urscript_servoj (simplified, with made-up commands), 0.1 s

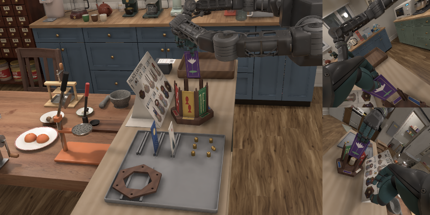R joints 69 68 -68 79 -68 68 124, 574 -410 296, 0 0 -100, 50 87 0, 28, tips 15 26 124, 24 68 125, 6 69 125, -10 41 66. L joints 84 -2 -83 58 113 -69 -49, 511 -182 325, -8 -2 -100, 25 97 -4, 0, tips 16 -40 124, 22 -54 126, 4 -53 125, -12 -52 122. Torso joints 516. Base. Camera 434 1578 988, 13 -87 -48, -99 -11 -7
right: servoj([1.2118, 1.1839, -1.1911, 1.3838, -1.1918, 1.1910, 2.1660])
right: rq_move(181)
right: set_thumb([0.015, 0.026, 0.124])
right: set_index([0.024, 0.068, 0.125])
right: set_middle([0.006, 0.069, 0.125])
right: set_ring([-0.010, 0.041, 0.066])
left: servoj([1.4666, -0.0354, -1.4468, 1.0102, 1.9721, -1.1983, -0.8631])
left: rq_move(255)
left: set_thumb([0.016, -0.040, 0.124])
left: set_index([0.022, -0.054, 0.126])
left: set_middle([0.004, -0.053, 0.125])
left: set_ring([-0.012, -0.052, 0.122])
set_torso([0.516])
set_base([0.000, 0.000, 0.0000])

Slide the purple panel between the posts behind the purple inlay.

right: rq_move(183)
right: set_thumb([0.015, 0.025, 0.124])
right: set_middle([0.006, 0.068, 0.124])
right: set_ring([-0.010, 0.040, 0.065])
left: servoj([1.4573, -0.0382, -1.4484, 1.0039, 1.9665, -1.1940, -0.8714])
left: set_thumb([0.016, -0.054, 0.119])
left: set_index([0.021, -0.044, 0.122])
left: set_middle([0.004, -0.050, 0.123])
left: set_ring([-0.013, -0.050, 0.121])
set_base([0.000, 0.000, -0.0003])
